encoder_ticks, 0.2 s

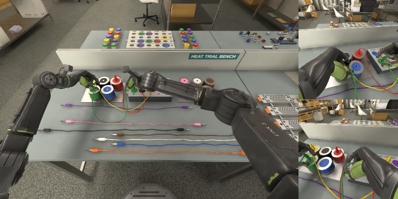R joints 68 10 -85 73 33 -42 99, 605 119 94, 8 62 -78, 100 -9 3, 16, tips 15 25 125, 15 69 126, 6 44 72, -10 40 65, -21 39 59. L joints 32 38 -14 82 66 -59 20, 600 272 108, 9 -61 -79, -100 -9 -5, 16, tips 15 -25 124, 15 -69 125, 6 -44 72, -10 -41 64, -22 -40 58. Torso joints 426. Base. Head 0 50. Camera 100 2 591, 64 0 -77, 0 -100 0
2824,2162,1083,2879,2426,1567,3172,16,15,25,125,15,69,126,6,44,72,-10,40,65,-21,39,59,2411,2476,1891,2978,2801,1374,2273,16,15,-25,124,15,-69,125,6,-44,72,-10,-41,64,-22,-40,58,426,0,0,2048,2047,2617

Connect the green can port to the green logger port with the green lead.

2810,2154,1066,2850,2413,1595,3182,16,15,26,125,15,69,125,5,44,75,-10,41,66,-21,39,60,2400,2465,1889,2950,2806,1394,2244,16,14,-25,124,14,-69,126,6,-44,76,-10,-40,65,-21,-40,59,426,0,0,2048,2047,2617
